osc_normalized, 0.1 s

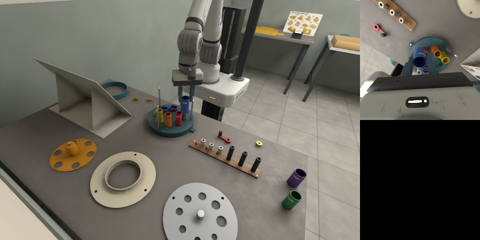R 472 122 191, 0 0 -100, 74 -67 0, 34. Base. Camera 989 458 578, -64 -44 -63, -60 80 5

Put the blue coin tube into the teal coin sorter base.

[-0.026, -0.140, 0.022, -0.005, -0.011, -0.009, 1.00, 0.000, 0.000, 0.000]
